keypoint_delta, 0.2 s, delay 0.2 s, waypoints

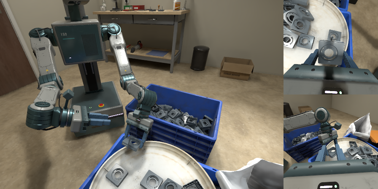R -146 372 405, 85 41 32, 41 -14 -90, 29. L -48 524 426, -31 84 -44, -87 -7 48, 74. Camera 983, -1 54 84, 100 2 0

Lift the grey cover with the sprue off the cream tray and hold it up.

R505501502499501500499501500 L511492505489486499457480485
